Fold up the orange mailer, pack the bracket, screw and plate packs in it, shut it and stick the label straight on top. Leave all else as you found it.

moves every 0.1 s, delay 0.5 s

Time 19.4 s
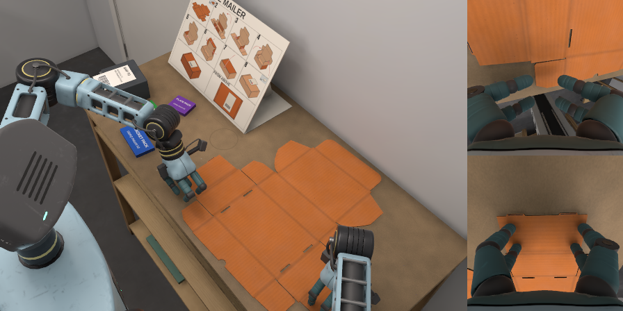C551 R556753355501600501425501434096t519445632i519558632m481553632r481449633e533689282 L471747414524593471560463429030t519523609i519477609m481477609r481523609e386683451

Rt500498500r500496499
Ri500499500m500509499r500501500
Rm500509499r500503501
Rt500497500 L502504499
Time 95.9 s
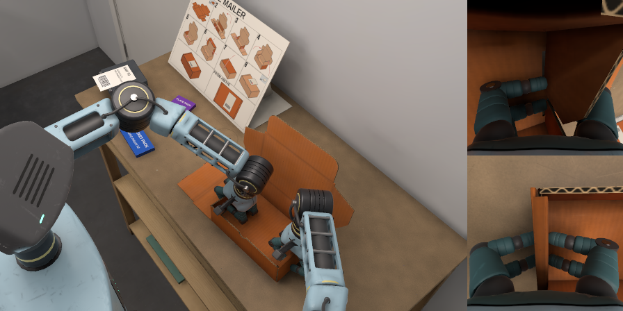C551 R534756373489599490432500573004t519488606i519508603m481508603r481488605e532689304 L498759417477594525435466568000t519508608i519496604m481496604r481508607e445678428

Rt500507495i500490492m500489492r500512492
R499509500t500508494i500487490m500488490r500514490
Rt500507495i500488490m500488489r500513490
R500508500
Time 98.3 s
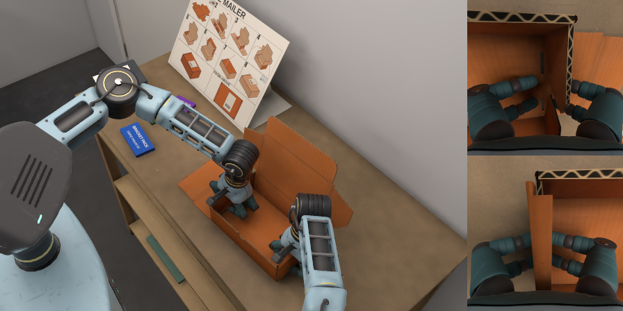C551 R535758374491599493432499573009t519486606i519511606m481511606r481486606e532689304 L498756416490599511433485572019t519518609i519483608m481482608r481518609e437675435

hold
hold
Rt500502498m500501501
L500502502
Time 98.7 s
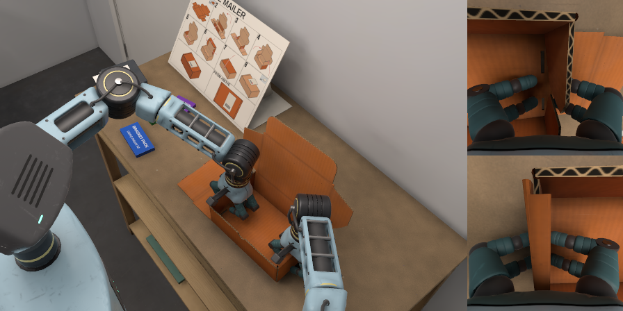C551 R535758374491599493432499573010t519485606i519511606m481511606r481486606e532689304 L498756416490599511432485572019t519518609i519482609m481482609r481518609e437675435

Rr500502500
hold
Rr500502499
Rm500502501
Rt500502497
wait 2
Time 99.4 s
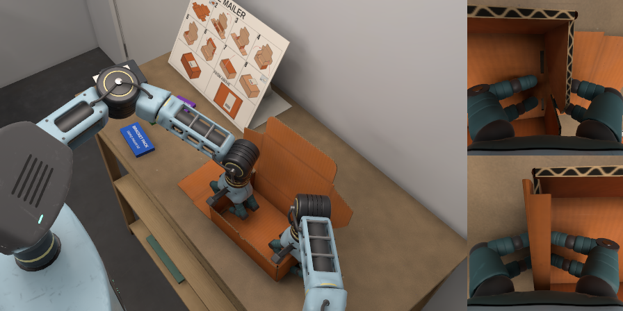C551 R535758374491599493432499573009t519486606i519511606m481512606r481486606e532689304 L498756416490599511433485572019t519518609i519482609m481482609r481518609e437675435

hold
R497502499t500499497i500502500m500505502r500499499
R497492499t500496498i500507501m500510502r500496500
R497490501t500494499i500508502m500512503r500493502
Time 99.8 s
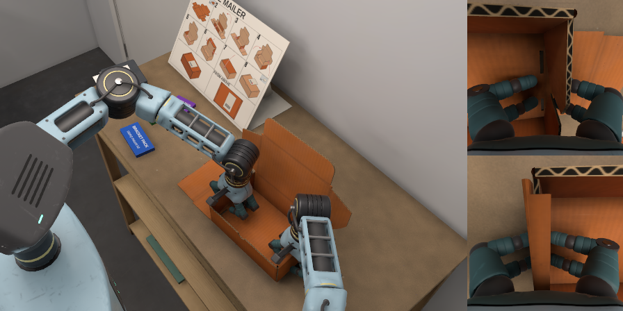C551 R535758374491599493432499573009t519486606i519511606m481512606r481486606e532689304 L498756416490599511433485572019t519518609i519482609m481482609r481518609e437675435

R497491501499500501500t500495501i500509502m500510502r500491503
R497494501t500497501m500504501r500494503
R498496501501500499500t500496502i500506502m500503501r500495502
R499498502501500498500t500497502
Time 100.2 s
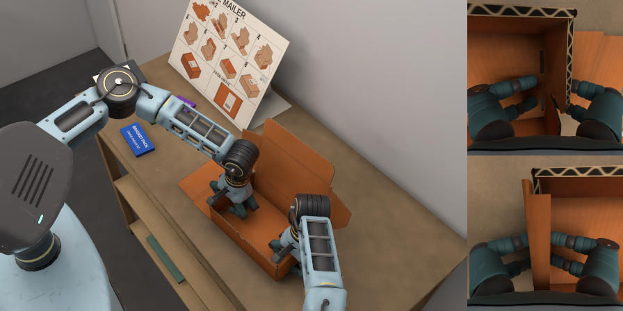C551 R534758374490599492432499573014t519483607i519514606m481516607r481485606e532689304 L498757417490599511433485572019t519518609i519482609m481482609r481518609e437675435

Rt500497502i500504502m500502502r500497502
R499500502501500498500i500503502r500497502 L499500500499500500500
R499499502m500501501
R499499501501500499500
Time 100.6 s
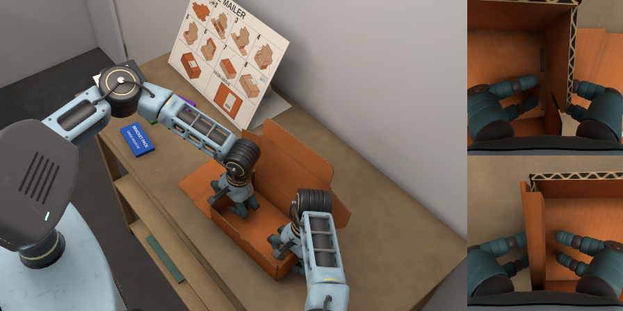C551 R534756375489599491432499573027t519478608i519522608m481524609r481478608e532688304 L498756417490599511432485572019t519518609i519482609m481482609r481518609e436675436

hold
hold
hold
hold
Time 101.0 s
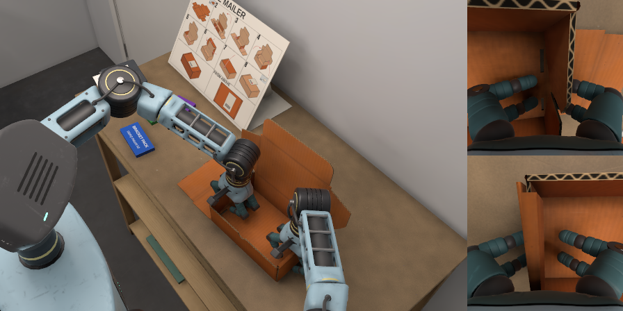C551 R534755375491599492432500573035t519474610i519526611m481526610r481474610e532688304 L498756417490599510432486572019t519518609i519482609m481482609r481518609e436675436

R498500499
hold
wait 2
R499497500501500499500t500498502i500502502m500502502r500498502 L499482499495500495500t500506500i500494500m500494500r500506500
R499495501502500498500t500495504i500505504m500505504r500495504 L500464499490500490500t500508501i500491502m500491501r500508501
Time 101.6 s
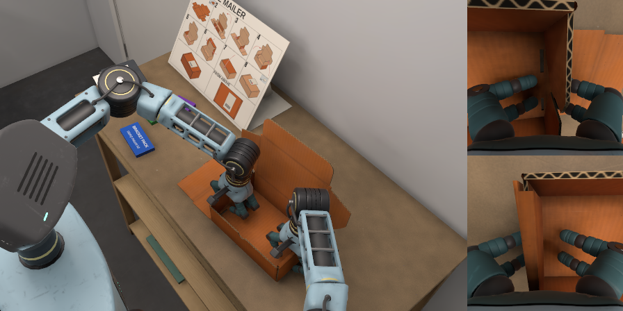C551 R534755376492599493432500573036t519474610i519526611m481526610r481474611e532688304 L498756417490599510432486572019t519518609i519482609m481482609r481518609e436675436

R498494502502500497500t500495504 L499450499490499491500
R498494503502500497500t500494505i500507505m500507505r500493505 L497448502493500494500r500504501
R499494503502500498500t500494504m500506504 L486460514493500494500m500498501
R499494503503500498500t500493506i500508507m500508507r500492507 L474476528491500493500
R499494504503500498500t500495505 L463488539489500491500
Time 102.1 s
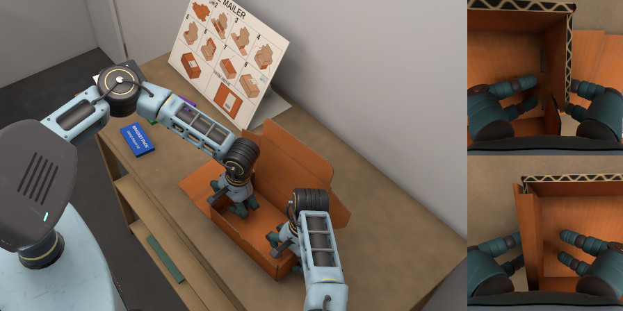C551 R534755376492600494432499573040t519472612i519528613m481528612r481472612e532687304 L499752416495600506432492573028t519523610i519478609m481478610r481522610e433673438

R498493504502500497500t500496505i500505507m500505507r500495507 L459495543488500490500
R499493504502500497500t500496506i500504506m500504506r500496506 L460503541489500489500
R499494503502500497500t500496507i500504508m500504508r500496508 L463512538489500490500
R500496501t500498507i500504507m500504507r500496507 L468525533490500491500
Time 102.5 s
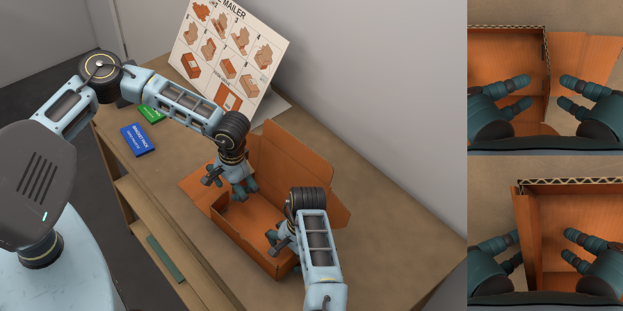C551 R534753377495600496432499573055t519464618i519535618m481535618r481465618e532686303 L496738420503600496432505573036t519526610i519474611m481474611r481526610e421669444

R500498500502500499500t500495505i500505505m500505505r500495505 L473534528491500492500e462519503
R501501499 L481528519e477513501
R501504498 L489516510497499497500e489505499
R501508498e500504501
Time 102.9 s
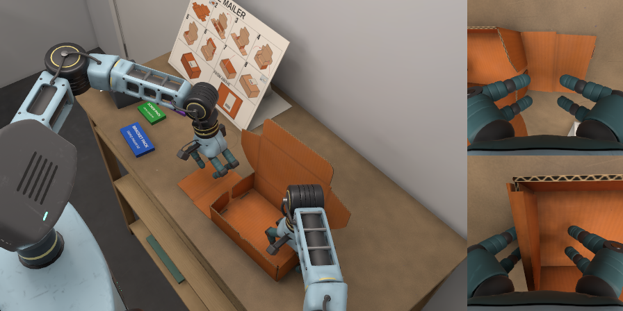C551 R534751378498600499432500573068t519458626i519542626m481542626r481458626e532685303 L483738433516597483434523571036t519526610i519474611m481474611r481526611e399673451

R501510498e499506502
R500512499e499504503 Le503500500
R499513499
R499511498
